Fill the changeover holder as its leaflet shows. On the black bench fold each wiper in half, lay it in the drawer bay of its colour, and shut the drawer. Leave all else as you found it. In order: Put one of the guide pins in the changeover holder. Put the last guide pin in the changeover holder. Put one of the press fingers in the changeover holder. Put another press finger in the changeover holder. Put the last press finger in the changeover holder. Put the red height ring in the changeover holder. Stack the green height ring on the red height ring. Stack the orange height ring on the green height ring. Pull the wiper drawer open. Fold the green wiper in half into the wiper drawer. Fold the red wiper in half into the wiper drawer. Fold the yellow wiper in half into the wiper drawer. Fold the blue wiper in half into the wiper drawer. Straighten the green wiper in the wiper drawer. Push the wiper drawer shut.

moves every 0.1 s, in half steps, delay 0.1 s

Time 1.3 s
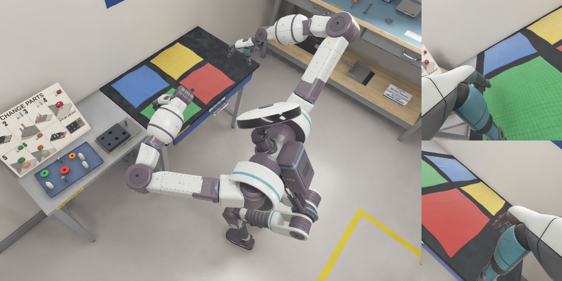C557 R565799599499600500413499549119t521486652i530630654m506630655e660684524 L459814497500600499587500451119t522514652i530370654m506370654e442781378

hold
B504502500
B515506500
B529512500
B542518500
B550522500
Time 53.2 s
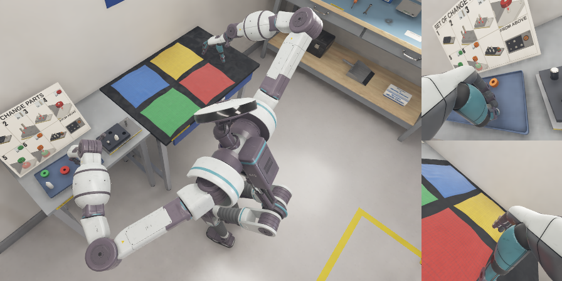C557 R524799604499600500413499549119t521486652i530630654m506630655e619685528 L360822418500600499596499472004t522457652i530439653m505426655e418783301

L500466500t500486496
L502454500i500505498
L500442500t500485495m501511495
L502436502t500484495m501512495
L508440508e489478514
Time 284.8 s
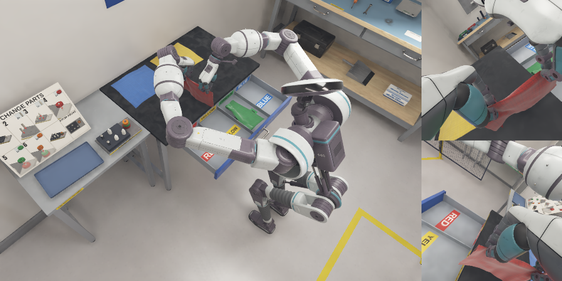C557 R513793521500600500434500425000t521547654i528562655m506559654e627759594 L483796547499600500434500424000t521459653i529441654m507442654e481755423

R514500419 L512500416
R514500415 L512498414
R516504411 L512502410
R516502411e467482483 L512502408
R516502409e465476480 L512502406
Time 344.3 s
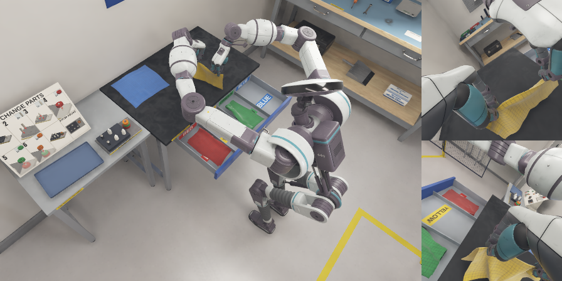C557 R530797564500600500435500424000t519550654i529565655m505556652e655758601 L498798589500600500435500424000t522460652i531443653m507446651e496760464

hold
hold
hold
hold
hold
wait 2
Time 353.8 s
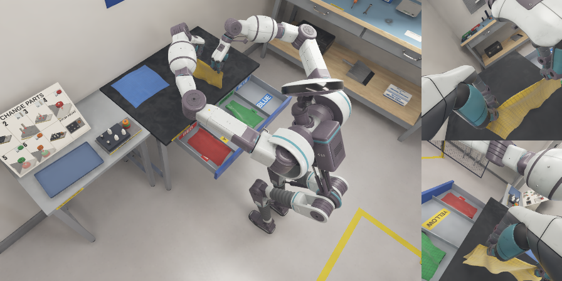C557 R530790562501600500434500425000t519551653i529565656m505556652e654754600 L497790589500600500435500424000t522460652i531443653m507446651e496756464

hold
hold
hold
hold
hold
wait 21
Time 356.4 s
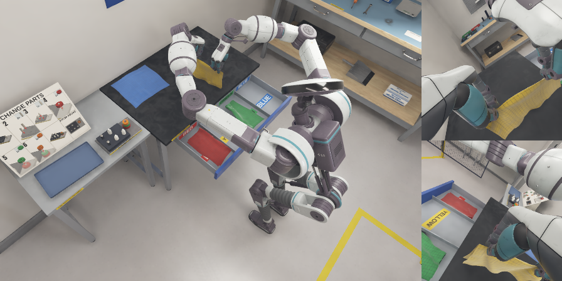C557 R530790562501600500434500425000t519551653i529565656m505556652e654754600 L497790589500600500435500424000t522460652i531443653m507446651e496756464

hold
hold
hold
hold
hold
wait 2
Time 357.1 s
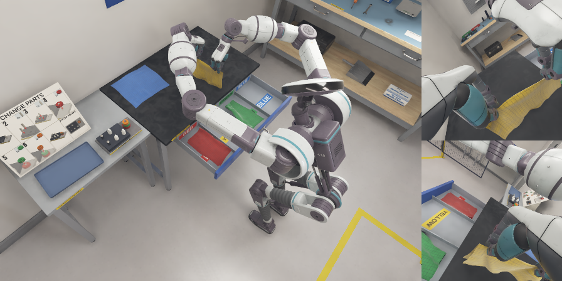C557 R530790562501600500434500425000t519551653i529565656m505556652e654754600 L497790589500600500435500424000t521460652i531443653m507446651e496756464

hold
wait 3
R498504498 L500506500
R498512498 L498512498
R496520496 L498520498
R496526496 L496524498500502500500
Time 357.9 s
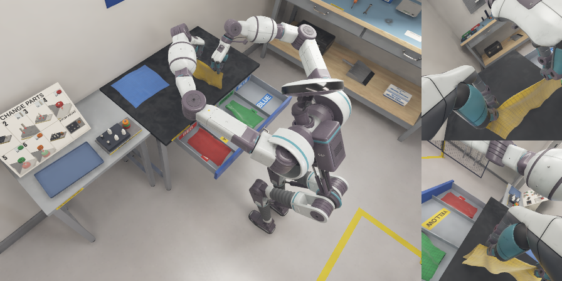C557 R530791562501600500434500425000t519551653i529565656m505556652e654754600 L497792588500600500435500424000t521460652i531443653m507446651e496756464

R494530494 L496528496
R492534490 L492532494
R487530483500498502500e490508500 L489528487
R483522479e488504499 L483522481
R479518477e480502497 L479518477e487504477
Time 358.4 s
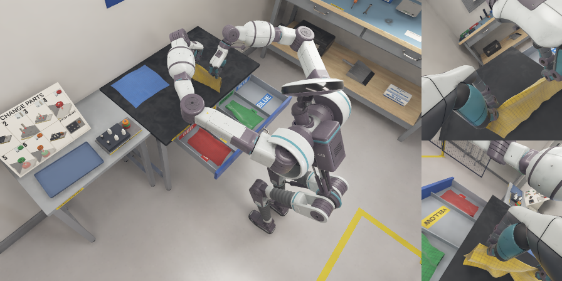C557 R527799559500600500435500424000t519551653i529565656m505556652e652757600 L495799587500600500434500425000t521460652i531443653m507446651e495761462

R477518475 L479518475
R477516475 L477514475
R479520473 L479524475
R479520475 L479522477
R479522475 L481522479
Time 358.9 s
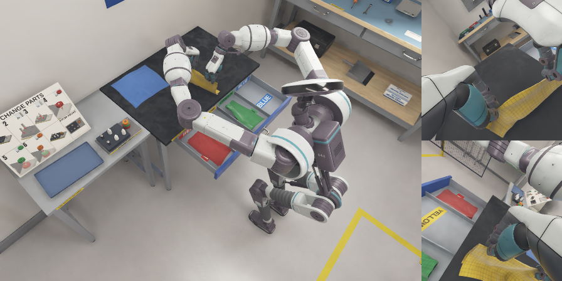C557 R522803552500600500435500424000t519551653i529565656m505556652e646759599 L489804580500600500434500425000t521460652i531443653m507446651e491763456

R481524475e476502495 L481522479
R481524477 L481522479
R481524479 L481526479
R481528479 L483528481e493510482
R481528481 L483528481e493508482
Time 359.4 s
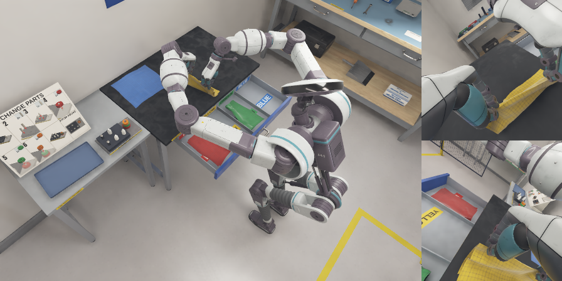C557 R516810546500600500435500424000t519551653i529565656m505556652e640760598 L484810575500600500434500425000t522460652i531443653m507446651e489768451

R483530479 L485526481
R485530479 L487530481
R485532481 L487532483
R487532485 L485532485
R489534485 L487530487
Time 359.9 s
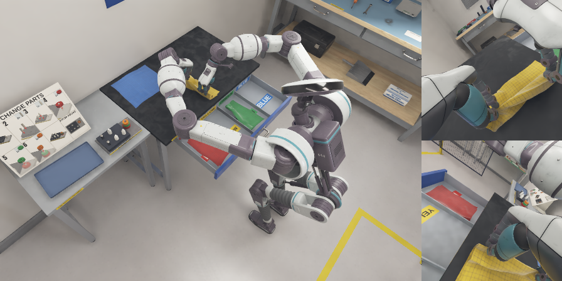C557 R512818541500600500434500424000t519551653i529565656m505556652e635764597 L481818570500600500434500425000t521460652i531443653m507446651e487771446

R489530487e490508498 L490528490
R490526490 L492526492e496504494
R494518492 L494520494498500502500e500504494
R496512494 L496510496e500502498
R498506496 L500508496500500500500e498504496
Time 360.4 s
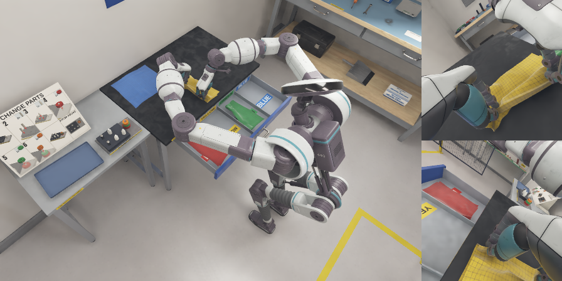C557 R510825539500600500435500424000t519551653i529565656m505556652e631766596 L478824568500600499434499425000t522460652i531443653m507446651e486774444

hold
hold
hold
hold
hold
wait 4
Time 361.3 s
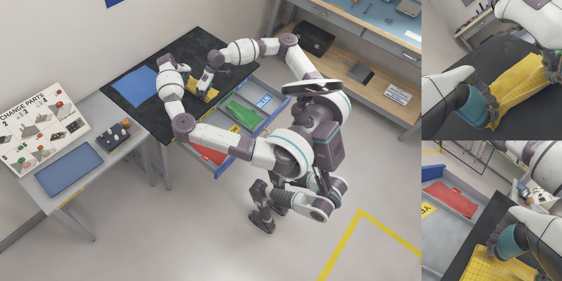C557 R509825538500600500435500424000t519551653i529565656m505556652e631767596 L478825567500600500434500425000t521460652i531443653m507446651e486775443

hold
R500494500 L500494500
R500488500 L500488500
R500484500 L500484500
R500484500 L500486500
R500486500 L500486500
R500486500 L500484500
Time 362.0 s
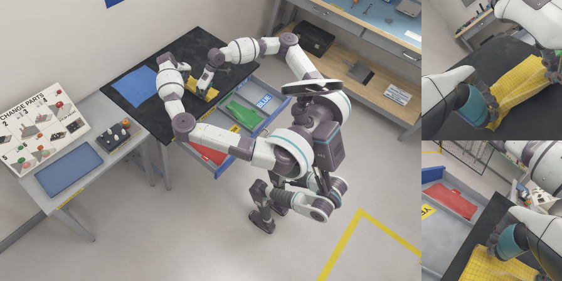C557 R509822538500600500435500424000t519551653i529565656m505556652e631766596 L478822567500600500434500425000t521460652i531443653m507446651e486773443

R500484500498500500500 L500484500
R500482500 L500482500
R500484500 L500482500
R500484500 L500482500
R500482500 L500482500
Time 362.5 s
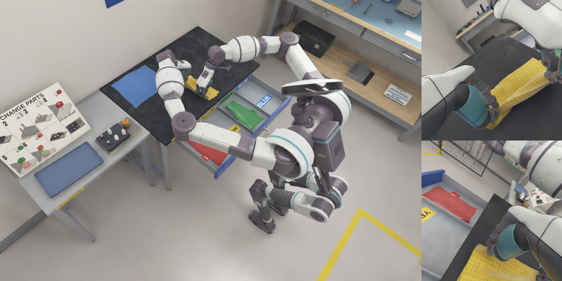C557 R509818538500600499435499424000t519551653i529565656m505556652e631765596 L478818567500600500434500425000t521460652i531443653m507446651e486772443

R500480500e496482498 L500480500
R500480500 L500480500
R500478500 L500480500
R500480500 L500480498
R498478500 L500478500e500484500
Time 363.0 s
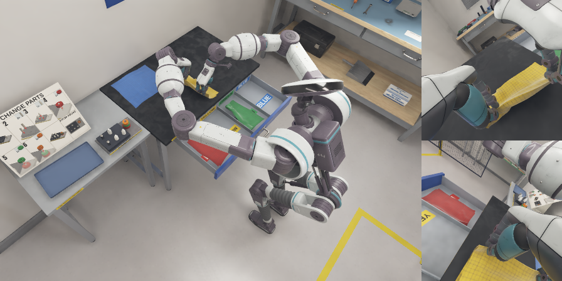C557 R509813538500600499435499424000t519551653i529565656m505556652e631761596 L478813567500600500434500425000t521460652i531443653m507446651e486769444

R498478498 L500478498e500482496
R500476498 L500476498
R500474498 L500476498
R500474498 L500476498
R498474498500500498500 L500476498
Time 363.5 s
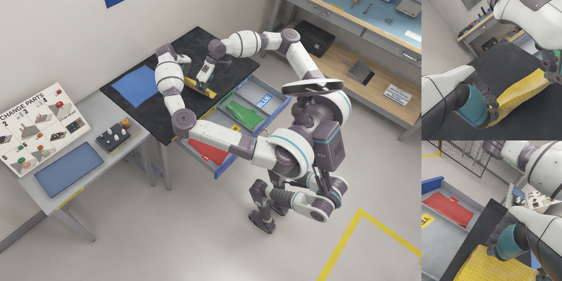C557 R509807538500600499434499424000t519551653i529565656m505556652e631759595 L478807567500600500434500425000t521460652i531443653m507446651e486766444

R498474498 L500474498
R500474496 L500472496
R502472494e500478498 L502470494
R507468488 L507468488
R511466480 L511468480e495480474
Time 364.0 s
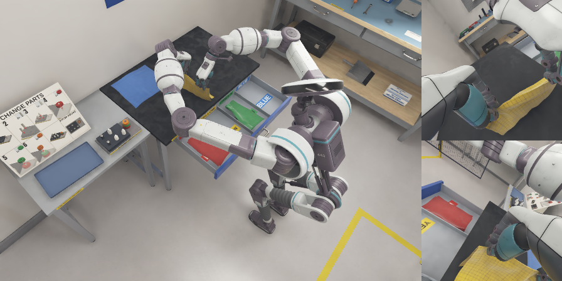C557 R509800537500600499434500424000t519551653i529565656m505556652e630755595 L478800566500600500434500425000t521460652i531443653m507446651e486763443

R515472475 L515472473
R519476471 L517476471
R521488467 L521488467
R524496465 L524494465
R530500455 L530500457e486500449
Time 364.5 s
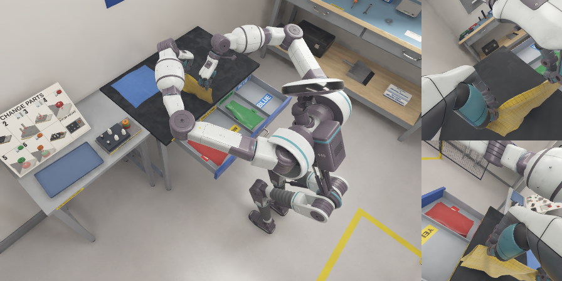C557 R513793530500600500434500425000t519551653i529565656m505556652e632751595 L483794559499600500434499425000t521460652i531443653m507446651e484760435

R536500448e516492505 L534500449e487498439
R543500442e518484501 L541498442e487502433
R547496438498500500500e518482503 L547498436e489502429
R551500434e516486505 L551500432e491502428
R553502432e514486499 L551502432e493502430
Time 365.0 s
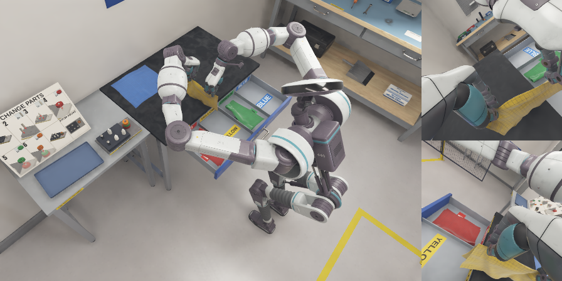C557 R523793517500600500434500425000t519551653i529565656m505556652e636748595 L492794545499600500434499425000t521460652i531443653m507446651e480760420

R553502430e508482498 L553502432e495502432
R553502430 L553504430e497504432
R553498432 L551500432e499504432
R553500434 L551502434e501504436
R549502438 L549502440e502500444
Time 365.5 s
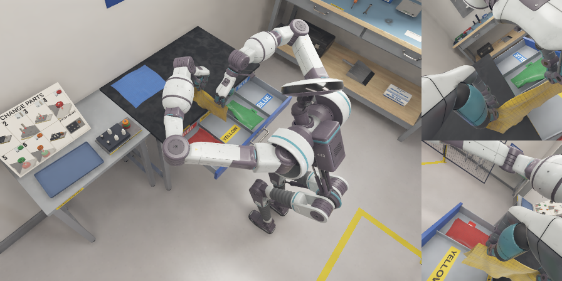C557 R537793499500600500434500425000t519551653i529565656m505556652e638743595 L506794527499600500434500425000t521460652i531443653m507446651e479760401

R545502444 L545502444
R540502450 L540504450
R536502456 L536502456
R530502461 L530502463500500500500
R525502467e494482494 L525502469
